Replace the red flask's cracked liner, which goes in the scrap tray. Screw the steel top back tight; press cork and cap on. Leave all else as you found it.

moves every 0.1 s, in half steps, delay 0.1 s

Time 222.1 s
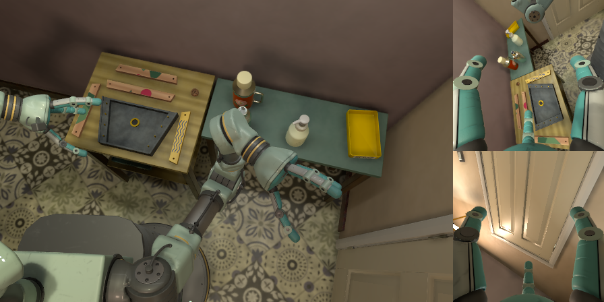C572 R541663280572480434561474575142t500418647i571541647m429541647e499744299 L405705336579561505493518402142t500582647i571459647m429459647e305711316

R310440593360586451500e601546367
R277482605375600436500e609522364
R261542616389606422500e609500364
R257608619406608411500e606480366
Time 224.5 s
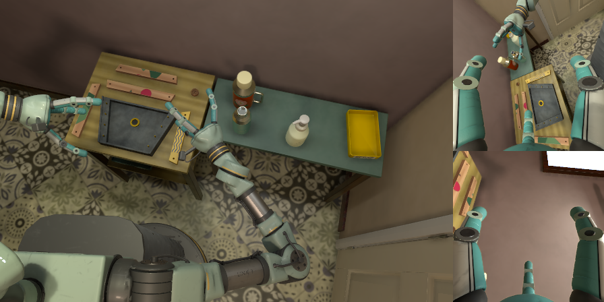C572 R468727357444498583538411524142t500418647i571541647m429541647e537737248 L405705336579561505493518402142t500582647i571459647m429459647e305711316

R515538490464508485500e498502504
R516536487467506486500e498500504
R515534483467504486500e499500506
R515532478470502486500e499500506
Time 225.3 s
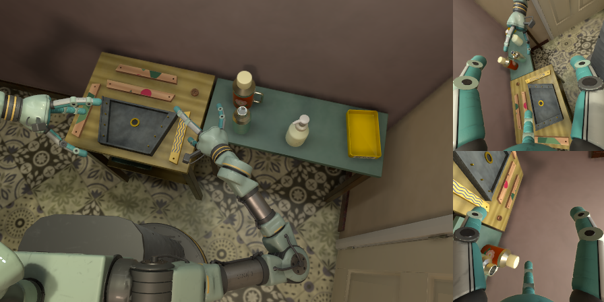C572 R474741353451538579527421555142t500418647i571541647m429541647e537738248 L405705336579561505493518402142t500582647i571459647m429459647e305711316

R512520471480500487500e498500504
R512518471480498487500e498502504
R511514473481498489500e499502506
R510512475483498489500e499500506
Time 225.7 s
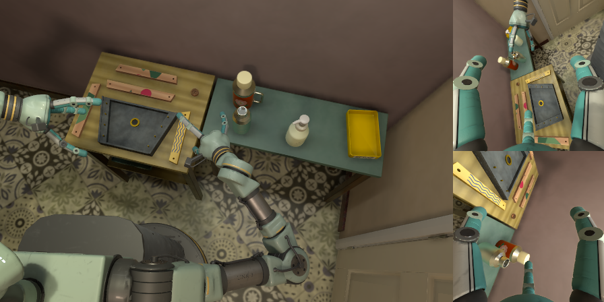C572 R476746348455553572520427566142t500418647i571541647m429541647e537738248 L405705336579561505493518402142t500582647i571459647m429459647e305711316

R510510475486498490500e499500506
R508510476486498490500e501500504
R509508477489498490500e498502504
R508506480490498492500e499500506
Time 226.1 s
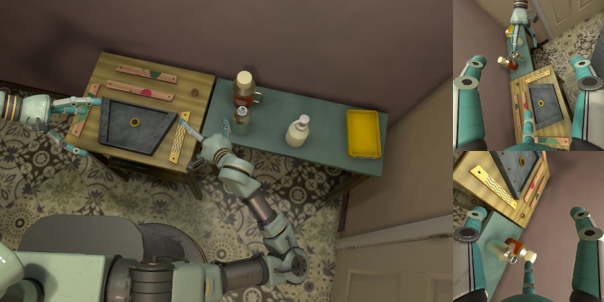C572 R478748344457560568516431571142t500418647i571541647m429541647e537737248 L405705336579561505493518402142t500582647i571459647m429459647e305711316

R508504483491500494500e498502504
R505504485493500493500e499500506
R504502488494500494500e499500506
R503502491e498500504
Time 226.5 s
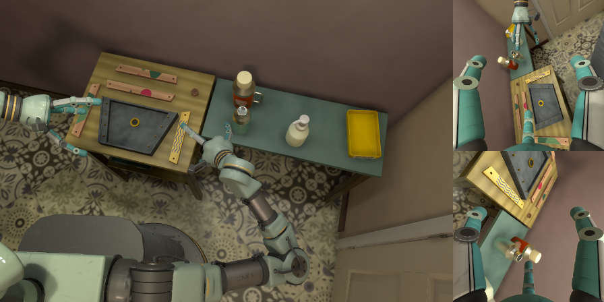C572 R480749341459565564513435575142t500418647i571541647m429541647e537737248 L405705336579561505493518402142t500582647i571459647m429459647e305711316

R502500492496498498500e498502504
Re498502504
hold
hold
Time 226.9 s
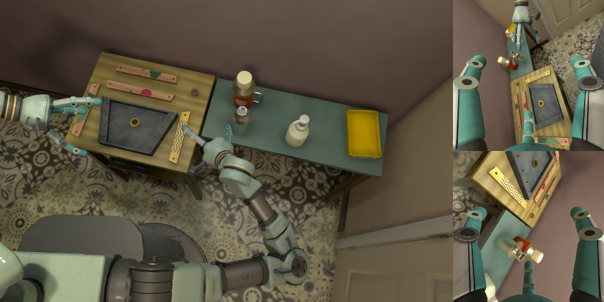C572 R480750340460568562511436576142t500418647i571541647m429541647e537737248 L405705336579561505493518402142t500582647i571459647m429459647e305711316

hold
hold
hold
R498494497
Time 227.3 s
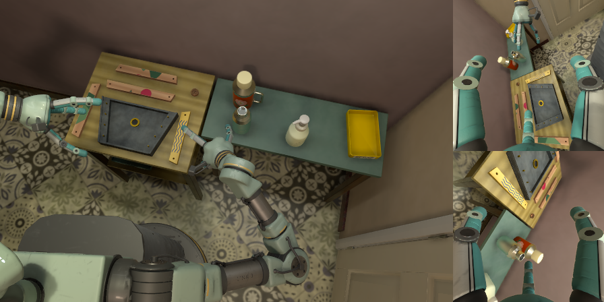C572 R480750340460568562511437577142t500418647i571541647m429541647e537737248 L405705336579561505493518402142t500582647i571459647m429459647e305711316

hold
hold
hold
hold
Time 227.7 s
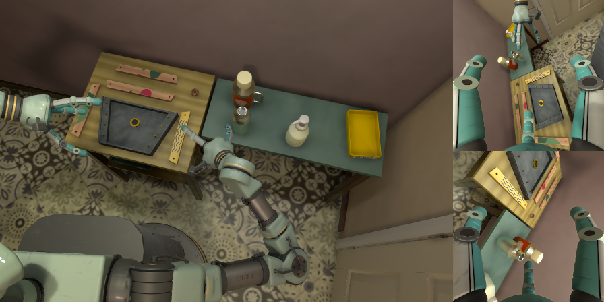C572 R480750340460568562511437576142t500418647i571541647m429541647e537737248 L405705336579561505493518402142t500582647i571459647m429459647e305711316

B503495498
B508486495
B515476492
B520467489
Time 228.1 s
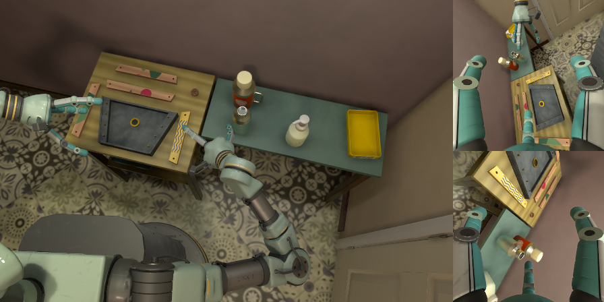C572 R483749341461568562511436576142t500418647i571541647m429541647e543737249 L408704338579561505492518402142t500582647i571459647m429459647e312711320

B525459486
B529452483
B532447481
B534443480
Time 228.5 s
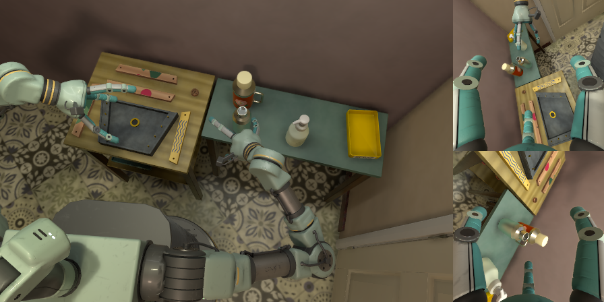C572 R504750347463568564514437576142t500418647i571541647m429541647e557737253 L429705347579561502488518402142t500582647i571459647m429459647e329711331

B534442480
B534442480
B533444480
B531448481
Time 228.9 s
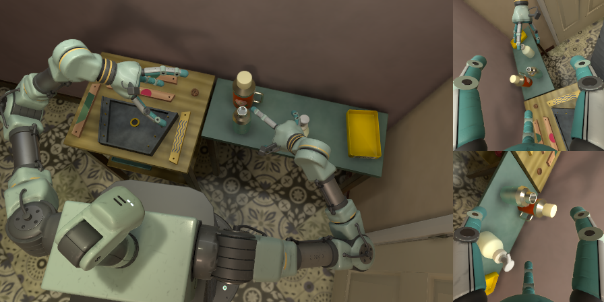C572 R540750355467568566519437575142t500418647i571541647m429541647e590737258 L466705360579561496482518403142t500582647i571459647m429459647e368711353

B528453483
B524460486
B520468489
B514478492
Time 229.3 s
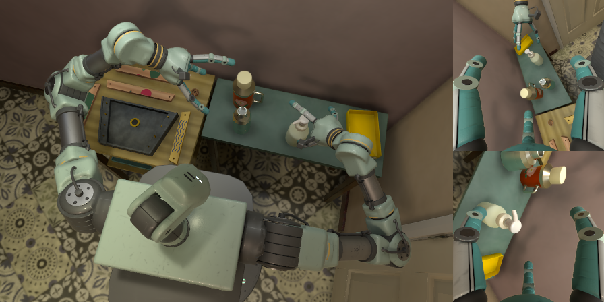C572 R564750359470568567523437574142t500418647i571541647m429541647e605737259 L489705367579561493478518404142t500582647i571459647m429459647e387711362

B508488496
hold
hold
hold
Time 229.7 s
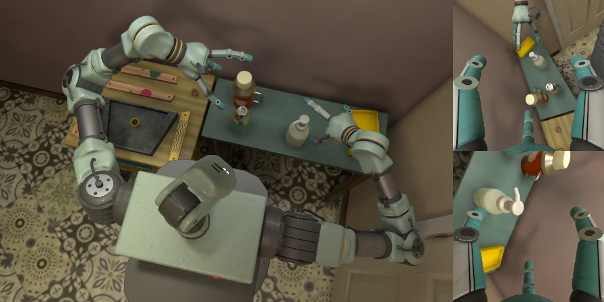C572 R572750360471568568524437574142t500418647i571541647m429541647e612737260 L498705369579561492476518405142t500582647i571459647m429459647e395711366

hold
hold
hold
hold
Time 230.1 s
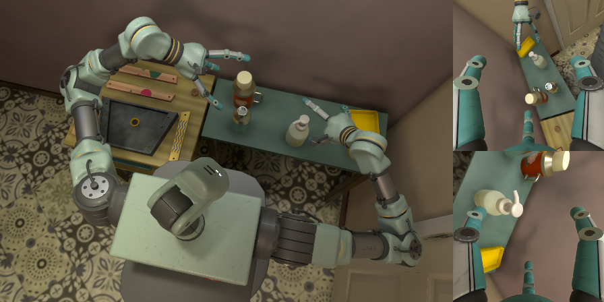C572 R571750360471568568524437574142t500418647i571541647m429541647e612737260 L497705369579561492476518404142t500582647i571459647m429459647e395711366

hold
hold
hold
hold
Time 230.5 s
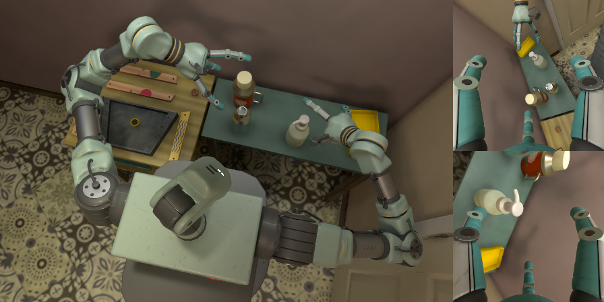C572 R571750360471568568524436574142t500418647i571541647m429541647e612737260 L497705369579561492476518405142t500582647i571459647m429459647e395711366

hold
R486498502496498496500t500508500i494496500m506496500 L491502505500500506500t500492500i493504500m507504500
R467498506492496491500t500512500i490494500m510494500 L482506516501500513500t500488500i489506500m511506500
R437500515484492485500t500511500i490494500m510494500 L466516534502498523500t500489500i490506500m510506500
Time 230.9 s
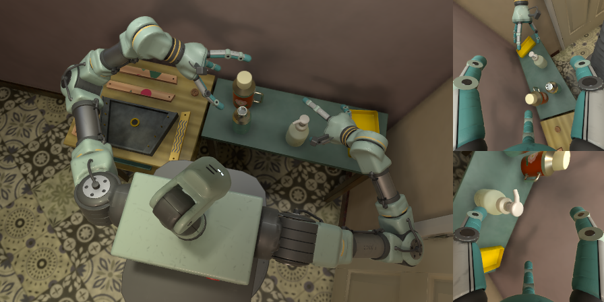C572 R571750360471568567523437574142t500420647i569540647m431540647e612737261 L497705369578562492476518405142t500580647i569460647m431460647e395711366

R413502521475488479500t500508499i491495499m509495499e488492634 L454528551503498533500t500491500i491505500m509505500
R393506529468486475500t500506500i491495500m509495500e473490670 L444540563503498541500t500494500i490506500m510506500
R381506531466484472500t500505500i490495500m510495500e455484689 L442548567503498547500t500495500i490506500m510506500
R380508533466482469500t500506500i490494500m510494500e441470692 L442554567501496548500t500495500i491505500m509505500
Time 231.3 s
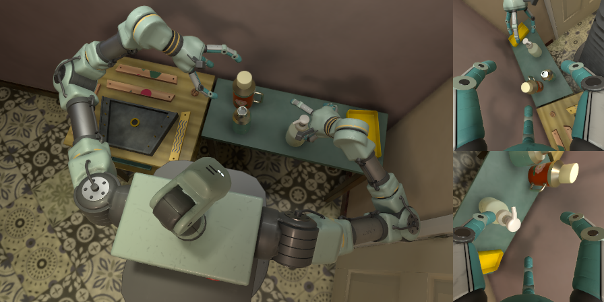C572 R559751363475578557513445582115t500433647i556532647m444532647e611735279 L491710377567574493474515405114t500566647i556468647m444468647e393703367

R379508531464480470500t500507500i490494500m510494500e426462687 L444558566503496550500t500493500i490506500m510506500
R379512531466478472500t500508500i490494500m510494500 L445562562503496550500t500492500i490506500m510506500
R379516531464478473500t500508500i490494500m510494500 L448566559505496550500t500492500i491505500m509505500
R380520533463478475500t500508500i490494500m510494500 L450570558505496550500t500492500i496502500m504502500
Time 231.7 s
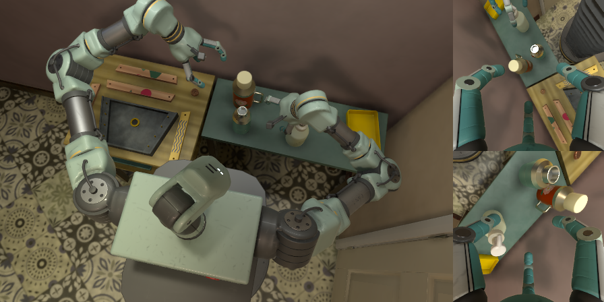C572 R539754368484591537496462592091t500442647i544525647m456525647e600730309 L481720388545589495473508404090t500558647i544475647m456475647e394694368

R381524531461478476500t500508500i490494500m510494500e381454630 L454572554505496550500t500491500i497502500m503502500
R387532529461480479500t500509500i495497500m505498500e376468610 L459576549505496547500t500492500
R397538525464480482500t500511500i495497500m505497500e378484586 L465574541506496544500t500499499i494504499m506504499
R424538519472484488500t500512500 L476564527504496537500t500489498i482510495m518510495
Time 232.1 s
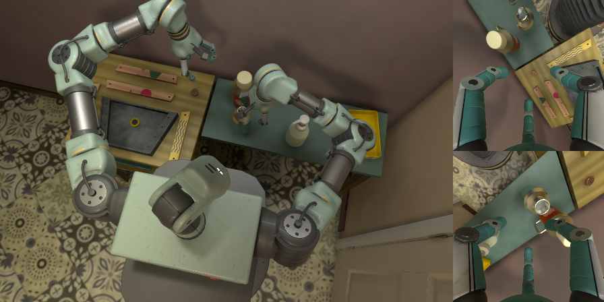C572 R518759374495599512479487597066t500454647i533519647m467519647e577721336 L471734399515599498473502404075t500547647i539478647m461478647e401688370

R452532510481488491500t500503500i494497499m505497499 L487546515503498527500t500496499i495502499m505502499
R477522502t500513496i481489493m519489493 L496526507504498516500t500498500i505497501m495497501
Rt500503499i497498499m503498499
Rt500513497i489494496m511494496
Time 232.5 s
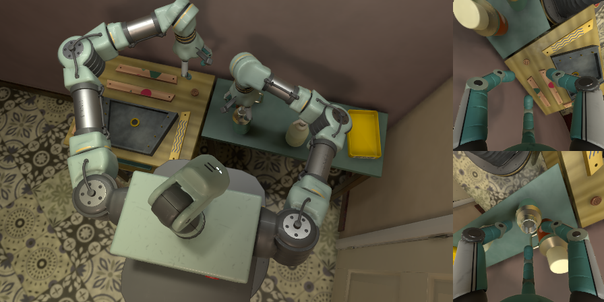C572 R510765376500600501472499596048t500463646i525515645m474515645e569721340 L468742402501600500474500403061t500542646i531482645m469482645e405688372

R500498497500500500500t500498502i510506503m490506503 L500498497
hold
hold
Rm496502501
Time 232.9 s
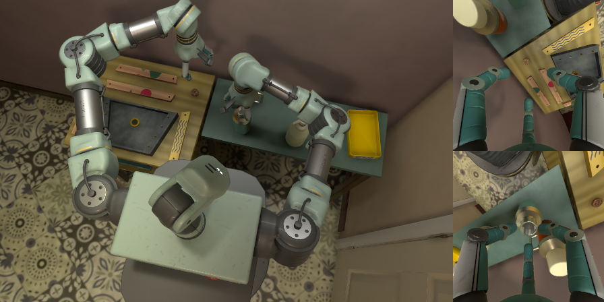C572 R510765376500600500472500596049t500467646i528516646m472516646e568721340 L468743402500600500475500403070t500543646i537478647m463478647e405688372

hold
R501498499 L502496493
hold
hold
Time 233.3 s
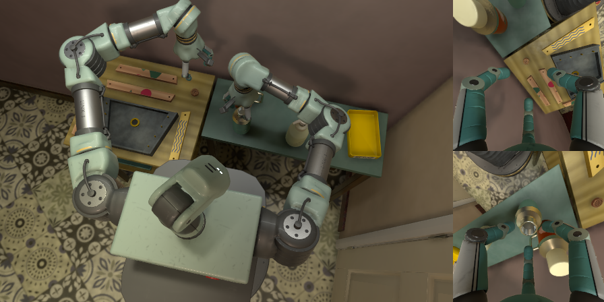C572 R510765376500600500472500596053t500466647i530517646m470517646e568721340 L468743402500600500475500403071t500543646i537478647m463478647e405688372

hold
hold
R503512497
R503528497
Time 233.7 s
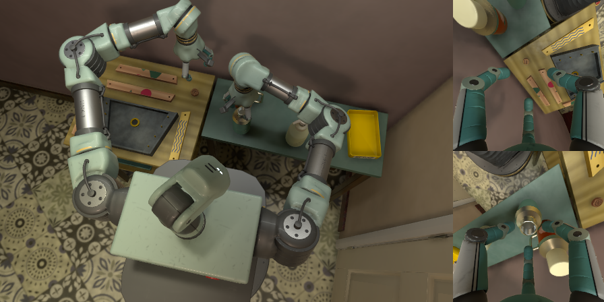C572 R510765376500600500472500596053t500466647i530517646m470517647e568721340 L468743402500600500475500403071t500543646i537478647m463478647e405688372

R501542499
R500544497
R500532497e489536488
Re492524491
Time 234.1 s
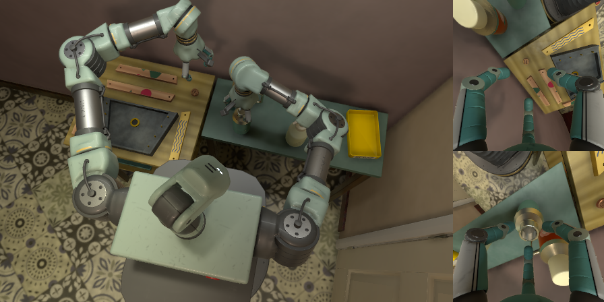C572 R510771376500600500472500596053t500466647i530517646m470517647e568726338 L469743402500600500475500403071t500543646i537478647m463478647e405688372

hold
hold
hold
hold
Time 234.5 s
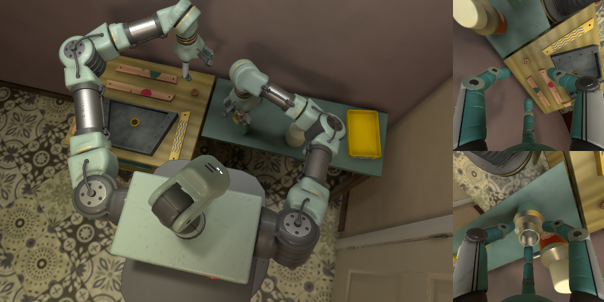C572 R510773376500600500472500596053t500466647i530517646m470517647e567729337 L468743402500600500475500403071t500543646i537478647m463478647e405688372

Rt500508500i493496500m507496500
Rt500512500i490494500m510494500
Rt500512500i490494500m510494500
Rt500511500i490494500m510494500
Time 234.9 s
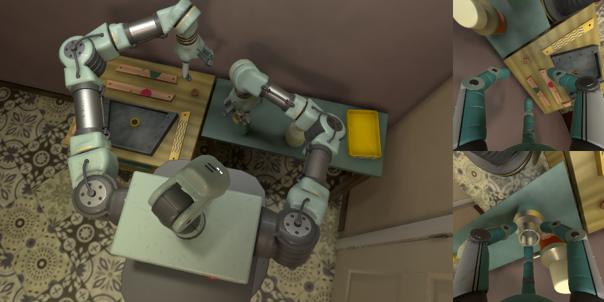C572 R510773376500600500472500596037t500475647i523513647m477513647e567729337 L468743402500600500475500403071t500543646i537478647m463478647e405688372

Rt500507497i491495496m509495496
Rt500516492i479488488m520489488
Rt500521487i473484481m526485481
Rt500521488m526486483
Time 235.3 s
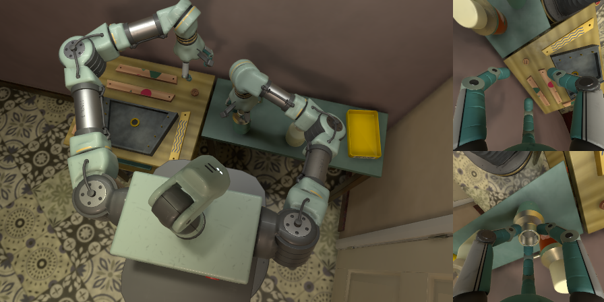C572 R510774376500600500472500596029t500478647i520512647m480511646e567729337 L468743402500600500475500403071t500543646i537478647m463478647e405688372

R500488497i474484483
R501476499 L500496497
R521470497i475484484
R554476493
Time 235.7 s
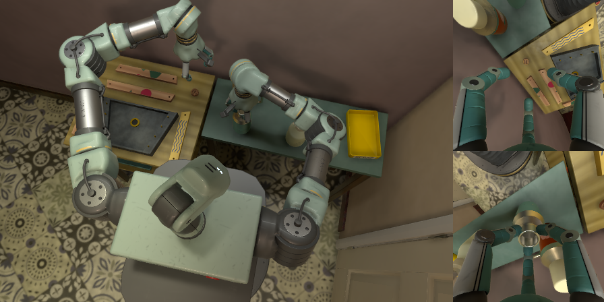C572 R510773376500600500472500596028t500478645i520512646m481510645e567728338 L469743402500600500475500403071t500543646i537478647m463478647e405688372

R585484492e562498470
R608492492t500523487i471482480m529485481
R615494503t500526485i468480476m532483477
R613494518t500529483i465479473m535481474
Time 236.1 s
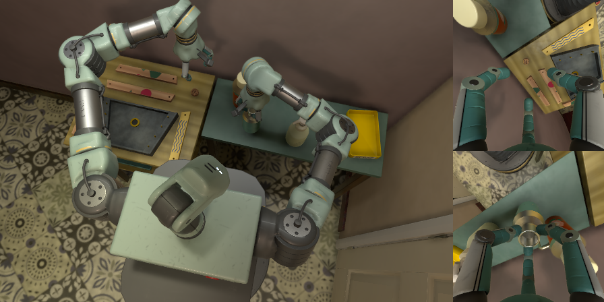C572 R521770375500600500472500596028t500479645i520512646m481511645e576726334 L468743402500600500475500403071t500543646i537478647m463478647e405688372

R603496538e533506474
R593498556e510508488
R581498569t500528483i466478472e490508504
R575496578e477502516
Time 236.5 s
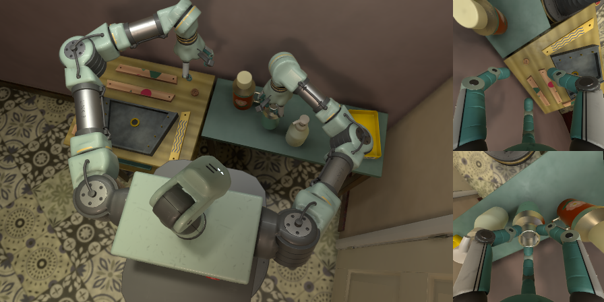C572 R539770380500600500472500596028t500479645i519512646m481511645e584727329 L469742402500600500475500403071t500543646i537478647m463478647e405688372

R563500570
R546506553
R529514531
R514520515
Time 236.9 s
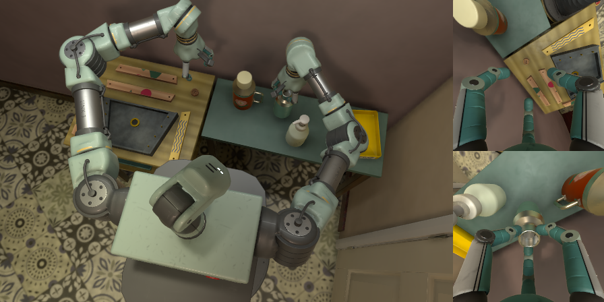C572 R550770393500600499472500596028t500479645i520512646m481511645e581727331 L469743402500600500475500403071t500543646i537478647m463478647e405688372

R504518504
hold
hold
hold
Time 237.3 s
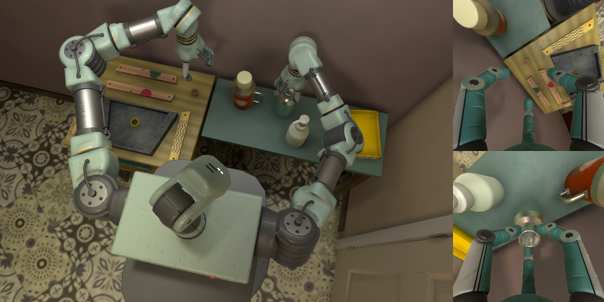C572 R552774395500600500472500596028t500479645i519512646m481511645e579729331 L469742402500600500475500403071t500543646i537478647m463478647e405688372

hold
hold
Rt500515493i481487489m519489489 L513498499
R500498497t500500501i499500500m501500500 L530500500
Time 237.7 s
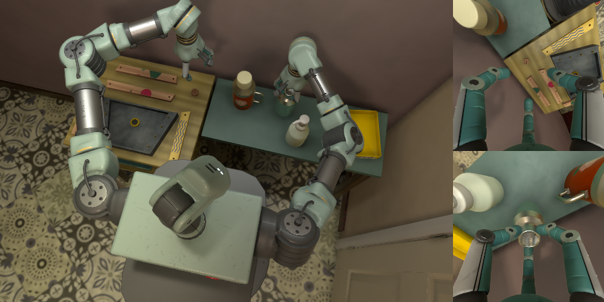C572 R552774395500600500472500596028t500479645i519512646m481511645e579729331 L469742402500600500475500403071t500543646i537478647m463478647e405688372

Rt500499500i501501500m499501500 L561502501
R500500497t500498500i502501500m498501500 L588506503
Rt500497499i502501500m498502500 L610512504e613516515
R500498497t500492500i507504500m493504500 L623518506
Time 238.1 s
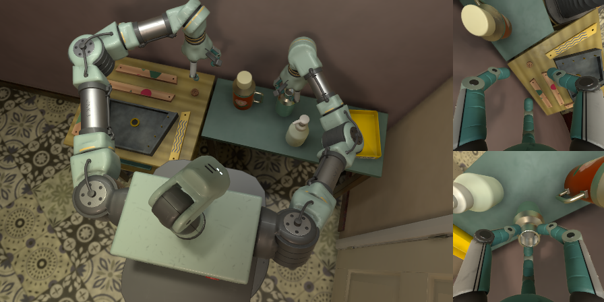C572 R552774395500600500472500596033t500476646i522513646m479512646e579729331 L476743402500600500475500403071t500543646i537478647m463478647e413688373

R499484499t500482500i514508500m485509500 L627524504
R497470497501500501500t500476501i520511501m480512501 L624532504500500500500
R496458496508498506500t500474501i523513501m477514501 L615542503
R493454493515496510500t500479500i519511500m481511500 L600548502
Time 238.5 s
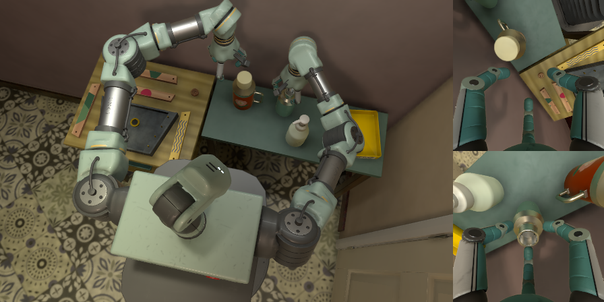C572 R552773395500600500472500596064t500459646i534520647m466520646e579728331 L497747404500600500475500403071t500543646i537478647m463478647e433691374

R486464488525492518500t500488500 L571548502
R475478485530490521500i506503499e521548458 L541542500
R467492482533488524500e515568448 L516526499
R460500480536488524500 L503512497
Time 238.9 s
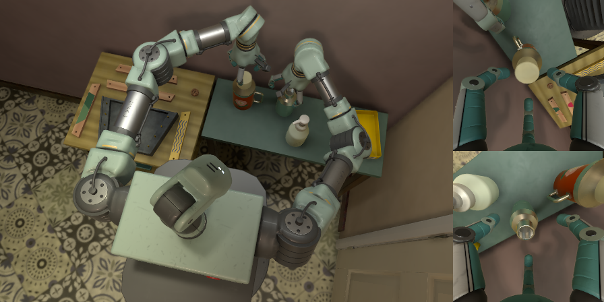C572 R550767394492599512469486594105t500439647i552530647m448530647e584729326 L511755405499600499475499403071t500543646i537478647m463478647e449695371

R458506479537488523500
R457514480537488523500
R455520479538488520500
R453524481539486518500
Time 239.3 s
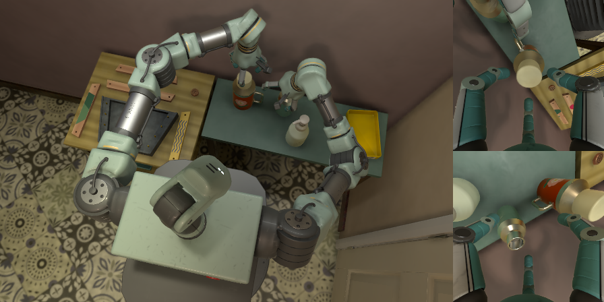C572 R543768391477592530466463587107t500439647i553531646m447531646e585742316 L512757405500600500475500403071t500543646i537478647m463478647e450696371

R446530480539484516500
R440536482538484514500e452588428
R433544486536482510500
R430548492532482505500
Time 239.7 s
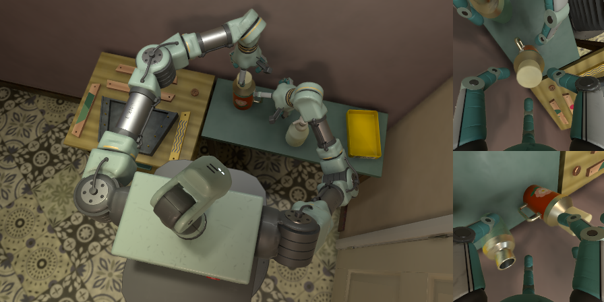C572 R534773389465581547464442573107t500439647i553531646m447531646e581756304 L512757405500600500475500403071t500543646i537478647m463478647e450696371

R439544499525484501500
R456536506517488498500
R474520508
hold
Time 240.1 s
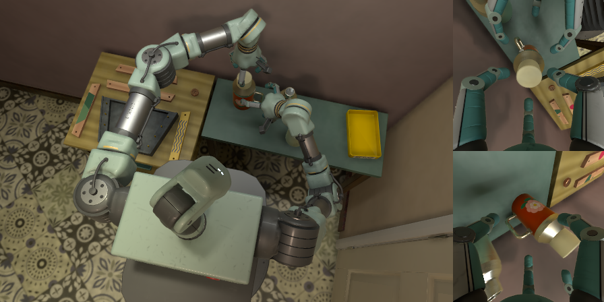C572 R524780389459572555459431559107t500439647i553531646m447531646e572766296 L512757405500600500475500403071t500543646i537478647m463478647e450696371

R494500500
hold
hold
hold
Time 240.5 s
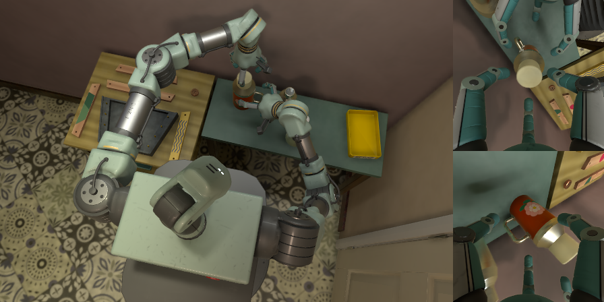C572 R523782390458572556458430558107t500439647i553531646m447531646e571767296 L512757405500600500475500403071t500543646i537478647m463478647e450696371

hold
R497496500 L496496498
L494496500
R496496498
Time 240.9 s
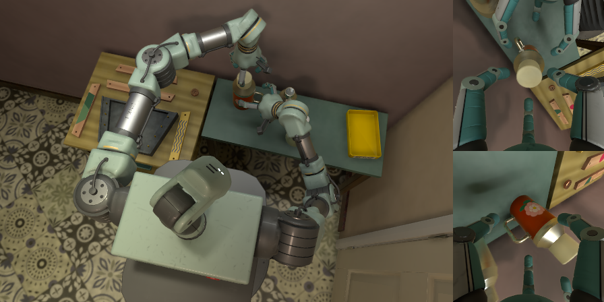C572 R523782390458572556458430558107t500439647i553531646m447531646e571767296 L512757405500600500475500403071t500543646i537478647m463478647e450696371

hold
L497498497
hold
hold
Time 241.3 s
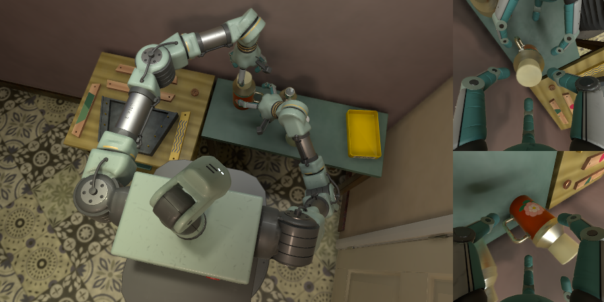C572 R523782390458572556458430558107t500439647i553531646m447531646e571767296 L512757405500600500475500403071t500543646i537478647m463478647e449696371

R494504505 L497508497
R488512514 L497520497
R476526527 L497536497
R467538541 L497546497
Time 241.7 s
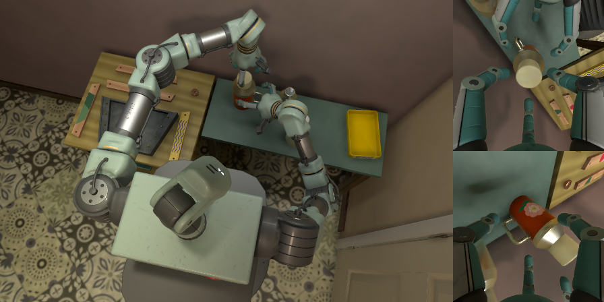C572 R522783390458572556458430558107t500439647i553531646m447531646e570767297 L512758405500600500475500403071t500543646i537478647m463478647e449697371

R463544548 L497546497
R463544548500500497500 L497538497
R469536537 L497522497
R475526526
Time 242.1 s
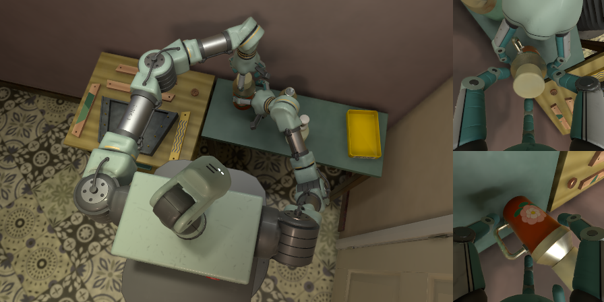C572 R517790398458572556458431558107t500439647i553531646m447531646e563768301 L512766405500600500475500403071t500543646i537478647m463478647e450702371

R485514514
hold
hold
hold
